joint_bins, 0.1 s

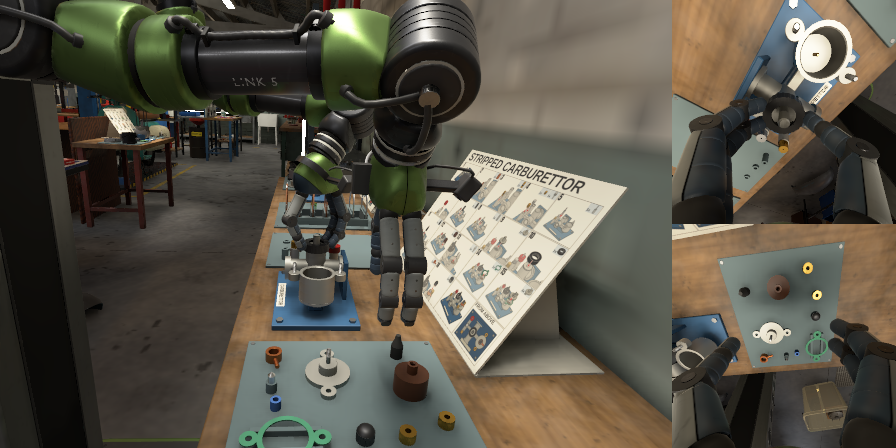R joints 14 4 89 40 -101 81, 481 -247 147, 0 0 -100, 0 -100 0, 99, tips 0 -59 145, 12 57 147, -12 57 147. L joints -23 7 78 33 -108 58, 409 17 104, 1 -1 -100, -86 -51 0, 38, tips 0 29 145, 12 -27 146, -12 -25 147. Torso joints 826. Base. Camera 388 -641 331, 8 96 -28, 100 -7 6

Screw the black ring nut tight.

128 128 128 128 128 128 201 128 128 128 128 128 128 128 128 128 129 127 130 131 130 133 75 128 131 129 128 125 129 128 125 129 128 128 128 128
